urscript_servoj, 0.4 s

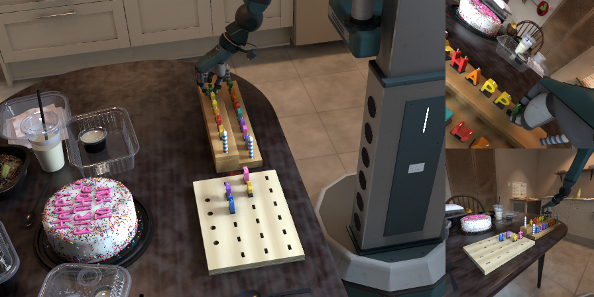R joints -90 47 111 -17 0, 46 557 77, 0 3 -100, 1 100 3, 0, tips 15 36 124, 16 58 126, 6 43 72. Torso joints 664. Base. Camera -1358 698 1016, 77 -9 -63, -16 -99 -6
servoj([-1.5680, 0.8283, 1.9442, -0.3034, 0.0054])
rq_move(255)
set_thumb([0.015, 0.036, 0.124])
set_index([0.016, 0.058, 0.126])
set_middle([0.006, 0.043, 0.072])
set_torso([0.664])
set_base([0.000, 0.000, 0.0000])

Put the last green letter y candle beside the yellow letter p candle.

servoj([-1.5695, 0.8291, 1.9438, -0.3036, 0.0063])
rq_move(248)
set_thumb([0.015, 0.033, 0.124])
set_index([0.016, 0.061, 0.126])
set_middle([0.006, 0.044, 0.072])
set_base([0.000, 0.000, 0.0001])
